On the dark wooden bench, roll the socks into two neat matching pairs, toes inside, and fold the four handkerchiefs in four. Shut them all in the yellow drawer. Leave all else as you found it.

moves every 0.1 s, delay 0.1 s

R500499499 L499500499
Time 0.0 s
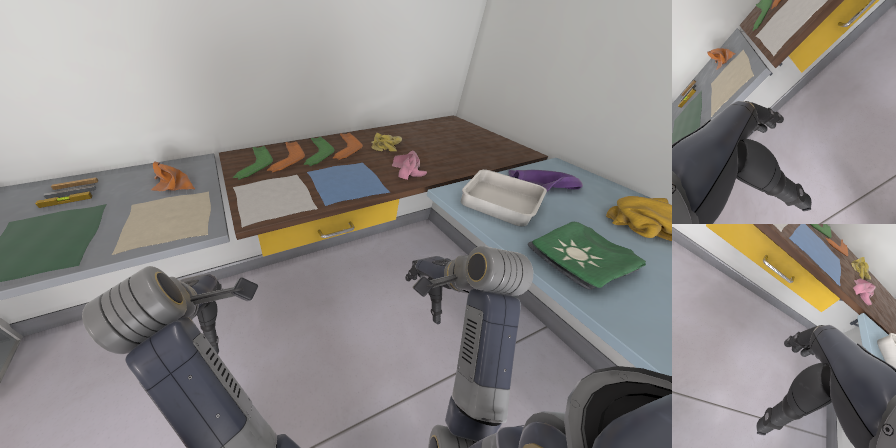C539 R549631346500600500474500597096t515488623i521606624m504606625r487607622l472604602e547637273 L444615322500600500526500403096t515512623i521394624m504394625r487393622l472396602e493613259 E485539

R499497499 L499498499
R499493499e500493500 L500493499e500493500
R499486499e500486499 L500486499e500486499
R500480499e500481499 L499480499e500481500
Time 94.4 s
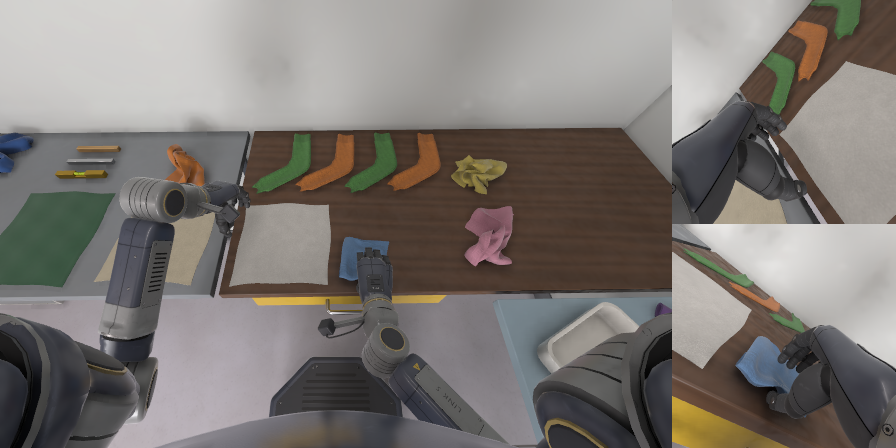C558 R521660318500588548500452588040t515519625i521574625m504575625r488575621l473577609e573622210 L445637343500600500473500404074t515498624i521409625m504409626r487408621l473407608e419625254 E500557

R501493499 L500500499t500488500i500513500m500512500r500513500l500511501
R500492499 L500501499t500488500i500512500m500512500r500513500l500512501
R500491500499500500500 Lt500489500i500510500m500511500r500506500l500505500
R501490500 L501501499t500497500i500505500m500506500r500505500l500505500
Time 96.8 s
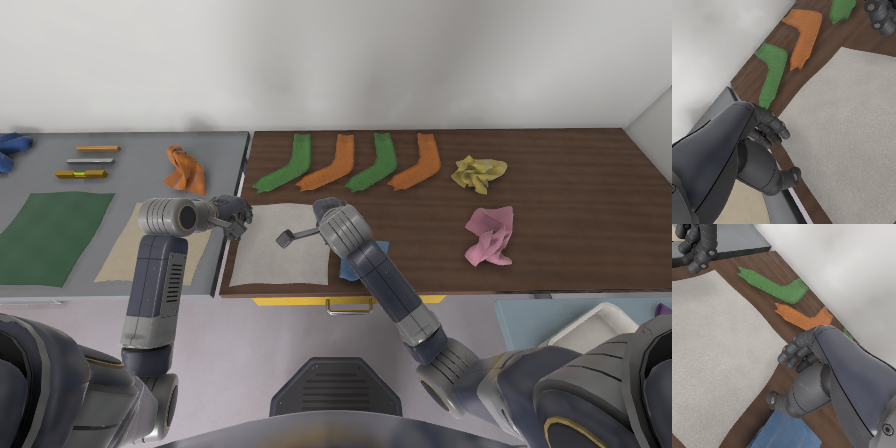C558 R497647340499600506477494597040t515519625i521574625m504575625r488575621l473577609e551631260 L445650343500600500473500404040t515481624i521426625m504426625r487425621l473423609e428629248 E500557

R496508505497498500500 L501504499
R496508505497498500500 L501504499
R497507504498499500500 L500503499
R499504502499499500500
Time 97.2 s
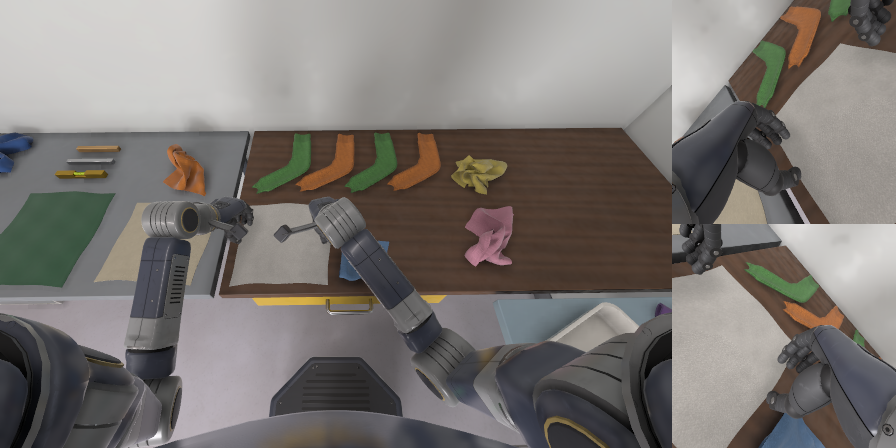C558 R494651343500600501474499597040t515519625i521574625m504575625r488575621l473577609e550630263 L445652343500600500473500404040t515481624i521426625m504426625r487425621l473423609e430629247 E500557

R500501500
hold
hold
R500502499500501500500 L501502499500499499500
R501505499 L501505499500498499500e501500498
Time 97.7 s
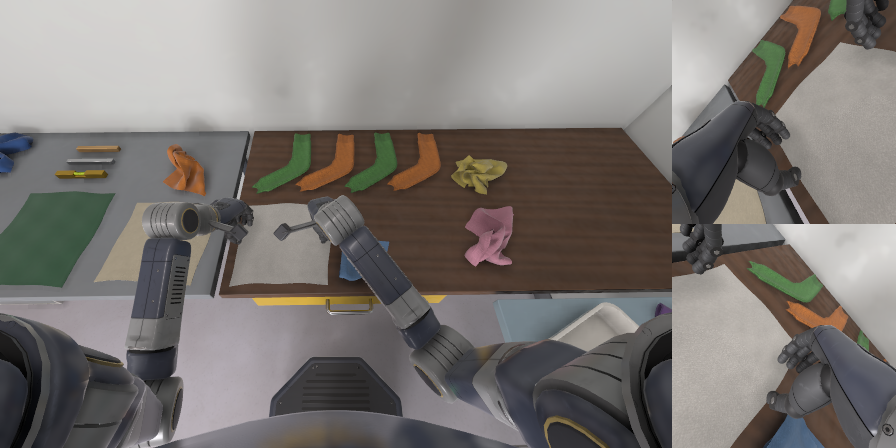C558 R494652343500600500473500596040t515519625i521574625m504575625r488575621l473577609e550630263 L444652343500600500473500404040t515481624i521426625m504426625r487425621l473423609e430629247 E500557

R501508499500502500500 L501508499500498500500
R501510499500503500500 L500510499500498500500
R500512499500503500500 L501512499500497500500
R501513499500503500500 L501513500500496500500
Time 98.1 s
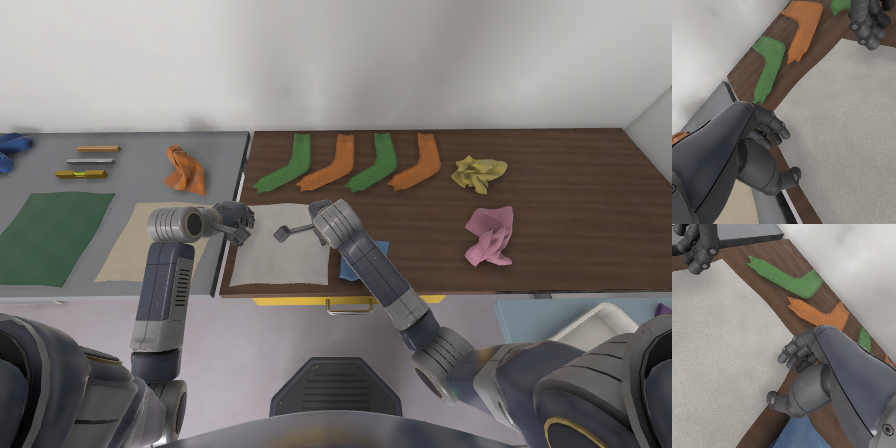C558 R494656343500600500477500597040t515519625i521574625m504575625r488575621l473577609e550630262 L444656343501600500476500403040t515481624i521426625m504426625r487425621l473423609e433630245 E500557

R501513499500503500500 L501512500500497500500
R501511499500503500500 L500510499501497500500
R500508499500503500500 L500508499
R500505500 L501506499500499500500
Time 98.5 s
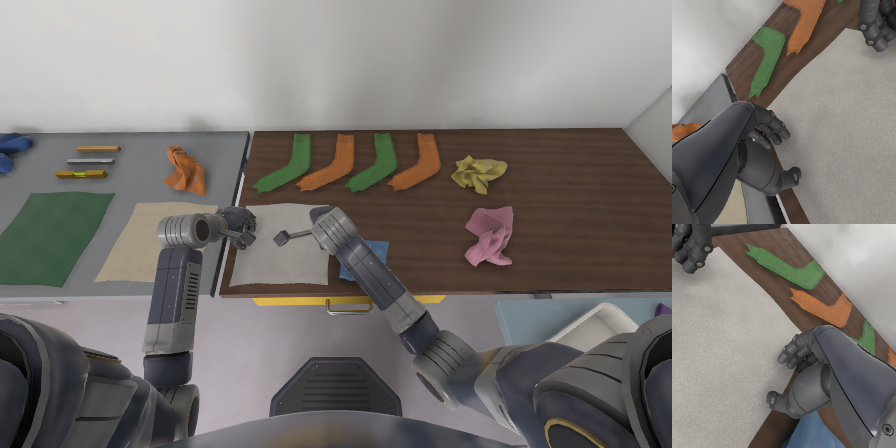C558 R494662343500600500481500598040t515519625i521574625m504575625r488575621l473577609e551630261 L445662343501600500481500402040t515481624i521426625m504426625r487425621l473423609e439631243 E500557

R501503500 L500503499
hold
hold
L501499499
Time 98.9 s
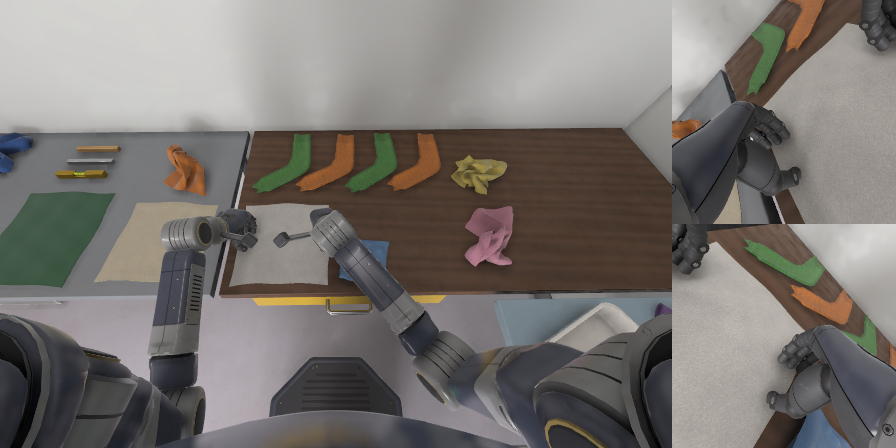C558 R494663343500600500482500598040t515519625i521574625m504575625r488575621l473577609e551631261 L445663343501600500482500402040t515481624i521426625m504426625r487425621l473423609e439631243 E500557

hold
R500500499 L501500499
R500501499 L500501499
R501501499 L500501499
R501501499 L501501499
R501501499
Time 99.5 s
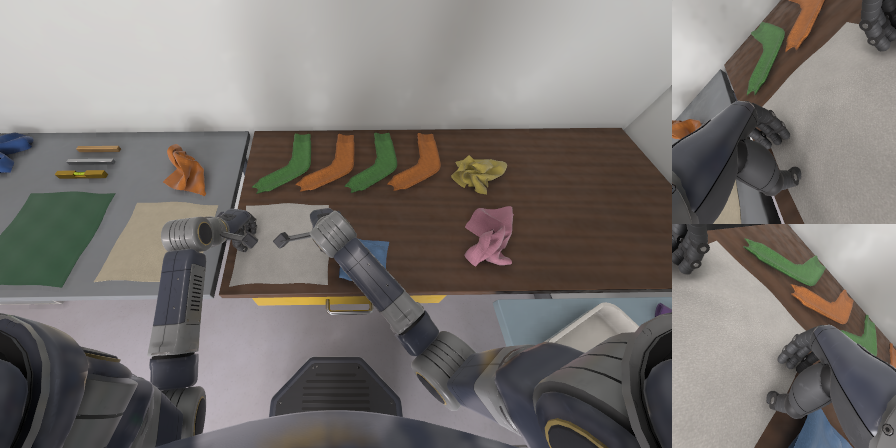C558 R494664343500600500482500598040t515519625i521574625m504575625r488575621l473577609e551631261 L444663343501600500482500402040t515481624i521426625m504426625r487425621l473423609e439631243 E500557

R500501499
R500501499 L500501499
R500501499
R501502499
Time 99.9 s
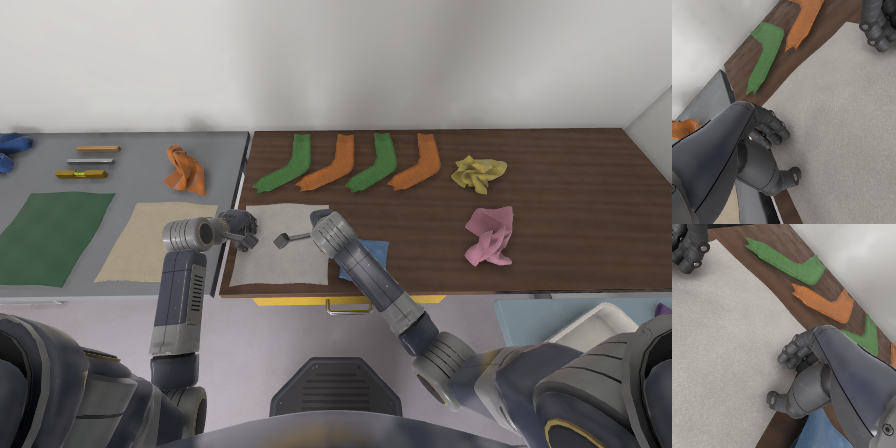C558 R494664343500600500482500598040t515519625i521574625m504575625r488575621l473577609e551631260 L445664343501600500482500402040t515481624i521426625m504426625r487425621l473423609e440631243 E500557

hold
L501501499
hold
hold
R501503499t500506500i500496500m500495500r500496500l500495500 Lt500496500i500504500m500504500r500505500l500505500
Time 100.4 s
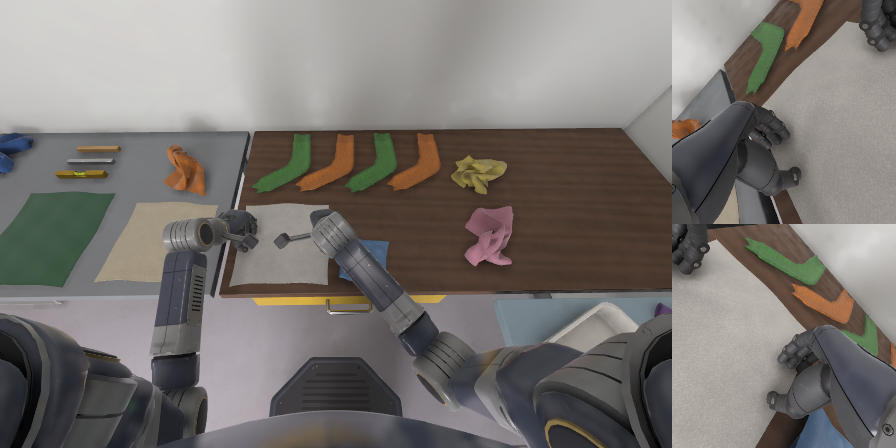C558 R494664343500600500482500598040t515519625i521574625m504574625r488575621l473577609e551631261 L445664344501600500482500402040t515481624i521425625m504426625r487425621l473423609e440632243 E500557

hold
Ri500496500m500495500r500496500l500495500 L500502499t500496500i500504500m500504500r500505500l500505500
R501502499t501506500i500496500m500495500r500496500l500495500 Lt500496500i500504500m500504500r500505500l500505500
Rt501506500i500496500m500495500r500496500l500495500 Li500504500m500504500r500505500l500505500
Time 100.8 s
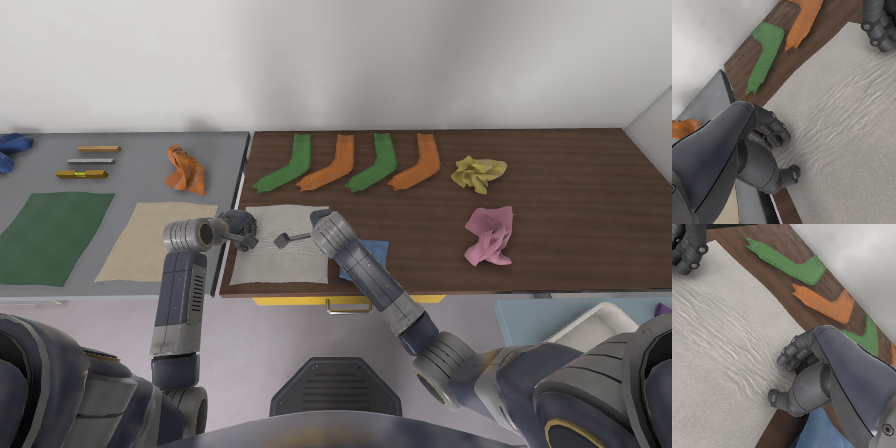C558 R494664343500600500482500598030t515523625i521569625m504568625r488570621l472570609e551631261 L444664344501600500482500402032t515478624i521430625m504431625r487431621l472429609e440632244 E500557

Rt500506500i500496500m500495500r500496500l500495500 Lt500496500i500504500m500504500r500505500l500505500
R501503500t500506499i500496500m500495500r500496500l500495500 Lt500496500i500504500m500504500r500505500l500505500
Rt500506499i500496500m500495500r500496500l500495500 L500501499t500496500i500504500m500504500r500505500l500505500
R501502500t500506500i500496500m500495500r500496500l500495500 Lt500496500i500504500m500504500r500505500l500505500
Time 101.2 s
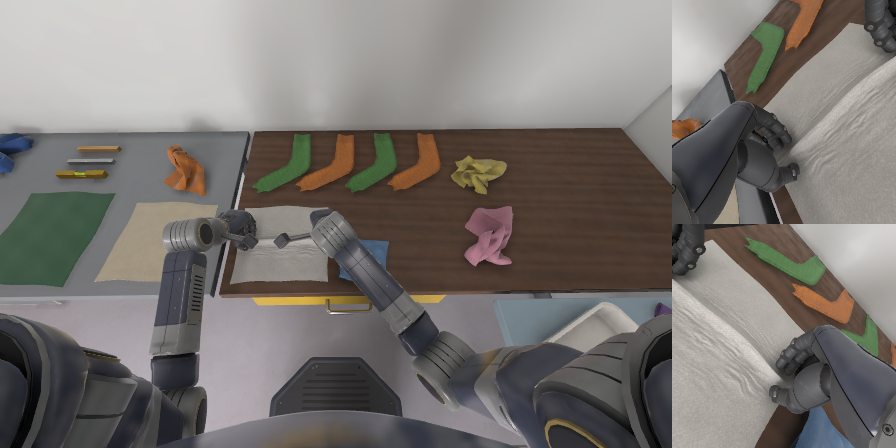C558 R494664344500600500482500598019t515529624i521563625m504562625r488564621l472564609e551631261 L444664344501600500482500402024t515474624i521434625m504436625r487438621l472436609e439632244 E500557

Ri500496500m500495500r500496500l500495500 Lt500495500i500505500m500504500r500505500l500505500
R501502499t500504500i500496500m500495500r500496500l500495500 Lt500495500i500505500m500504500r500505500l500505500
Rt500506500i500495500m500495500r500496500l500495500 Lt500495500i500505500m500504500r500505500l500505500
R501503499t500506500i500495500m500495500r500496500l500495500 L501502499t500495500i500505500m500504500r500505500l500505500
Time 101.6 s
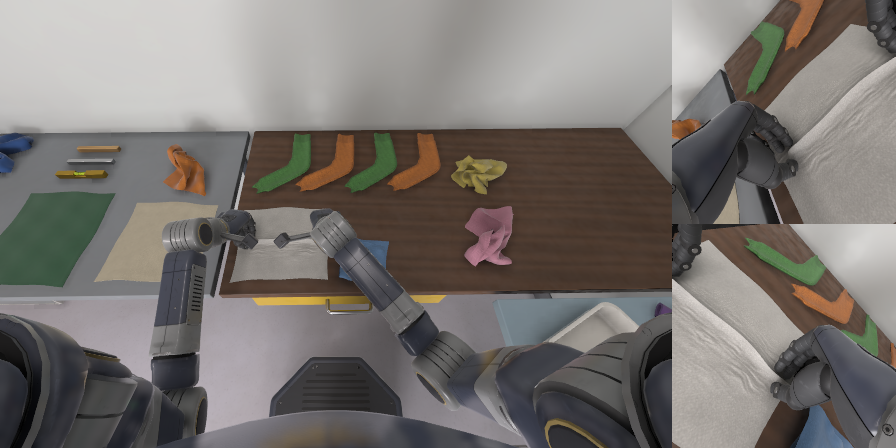C558 R494664343500600500482500598009t514533625i521558625m504556625r488559621l472557609e551631261 L444664343501600500482500402014t515469624i521439626m504441625r487444622l472442609e440632243 E500557

Rt501506500i500495500m500495500r500496500l500495500 Lt500495500i500506500m500504500r500505500l500505500
Rt501507499i500495500m500495500r500496500l500495500 Lt500494500i500506500m499504500r500505500l500505500
Rt501507500i500495500m500494500r500496500l501495500 Lt500494500i500506500m499504500r500505500l501505500
R501502499t500505500i500494500r500496500 Lt500494499i500507499m500505500r500504500
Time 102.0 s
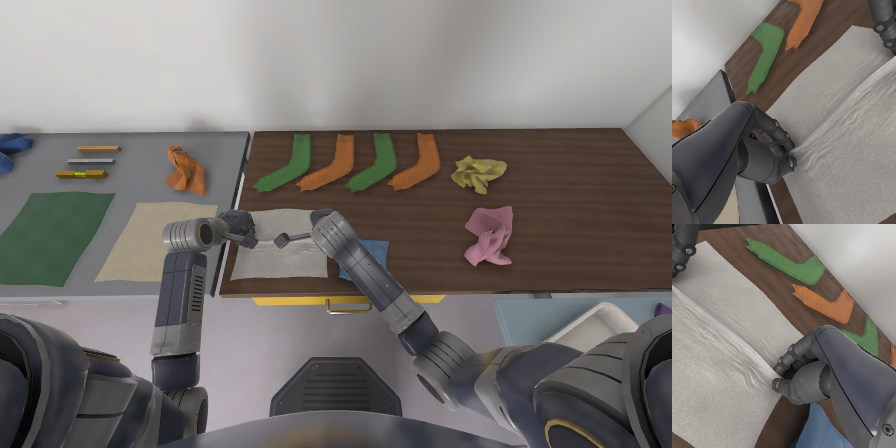C558 R494664344500600500482500598000t515537626i521554626m504551626r488554621l472551609e551631261 L444664344501600501482501402003t515464625i521445626m504446625r487450622l472449609e440632244 E500557

R501503499t500503499i500493498r500496500 Lt500493499i500507498m500505500
Rt502520493i499489496m501493497r500494500 Li500506498m500505500l500501500
Rt504536484i498483492m501489494 L500501500t500498499i500504499m500503500
R501503498t506547475i497479489m502486492 Lt502482494i499510497m501504498
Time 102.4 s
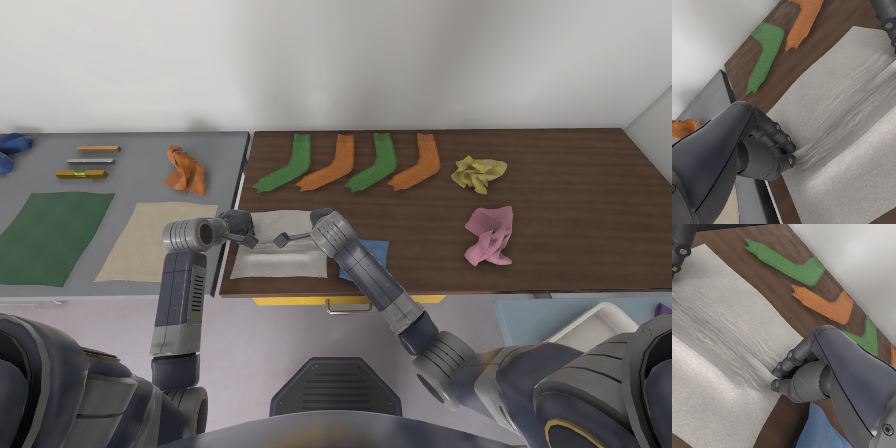C558 R494664344500600500482500598000t515537626i521550625m503548626r488548622l473549609e551631261 L445664344501600500482500402000t515463625i522448626m504450626r487453622l472451609e439632244 E500557

Ri498478489 L500502499t504467485i498518492m501508495
Lt506457476i497523488m501511493
hold
hold
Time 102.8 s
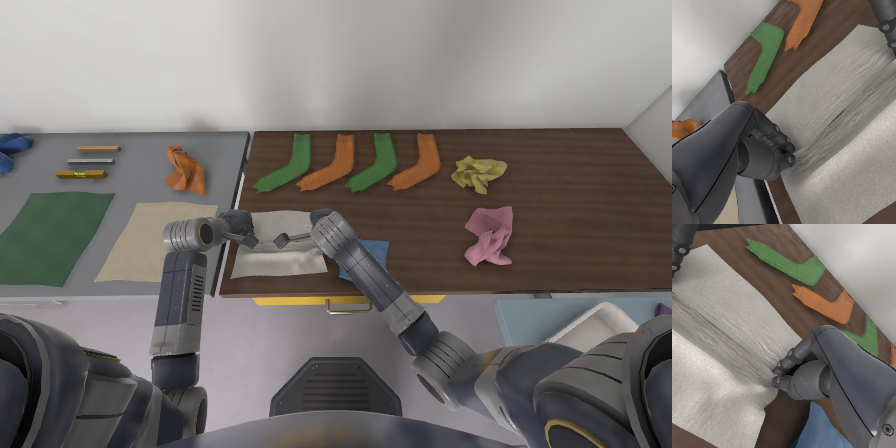C558 R494664344500600500482500598000t515540625i521551626m503547625r488547621l473549609e551631261 L445664344501600500482500402000t515461625i521449626m505450625r487453622l472451609e440632244 E500557

hold
Ri498476488 Lt506460477
R501503499
Lt506459477
hold
hold
Li497525488
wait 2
Lm500512494
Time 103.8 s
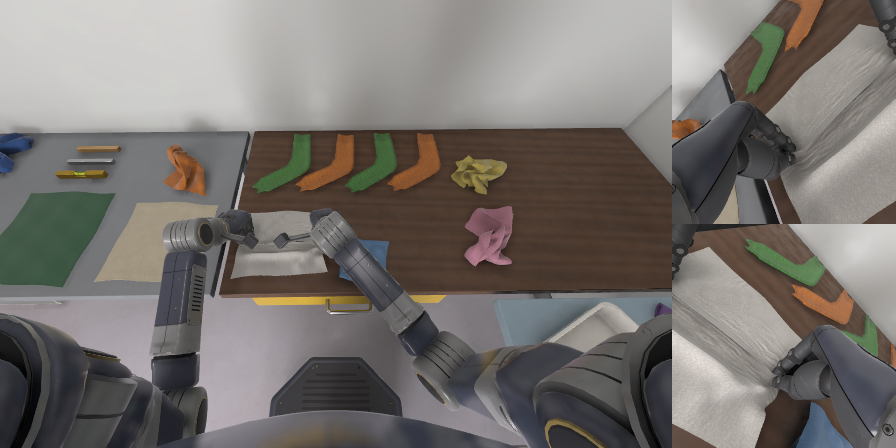C558 R494664344500600500482500598000t515541625i521551626m503547625r488547621l473549609e551631261 L445664344501600500482500402000t515461624i522449626m505450625r487453622l472451609e440632243 E500557

L500502499
Lt506459477
hold
hold
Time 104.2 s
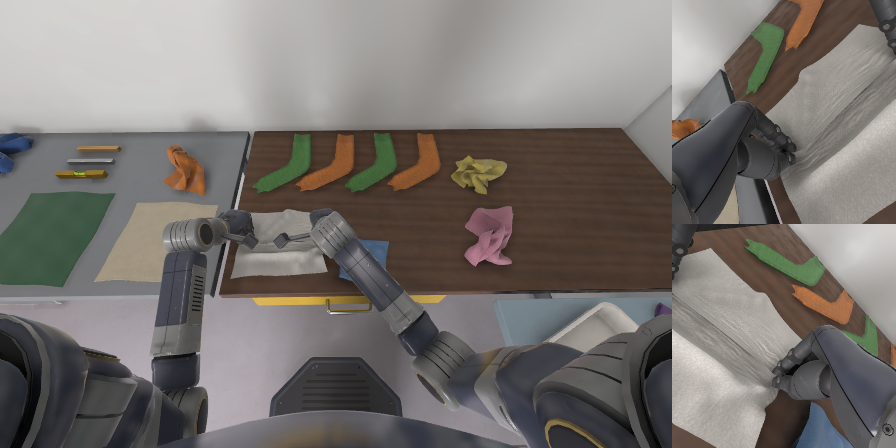C558 R494664344500600500482500598000t515541625i521551626m503547625r488547621l473549609e551631261 L445664344501600500482501402000t515461625i522449626m505450625r487453622l472451609e440632243 E500557

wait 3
R502500498 L500498499500500501500
R502496498501501499500 L500495499
R501492499 L500491500501500500500
R501490499502500500500 L500489499502500500500
R501488499502500500500 L500488499502500501500
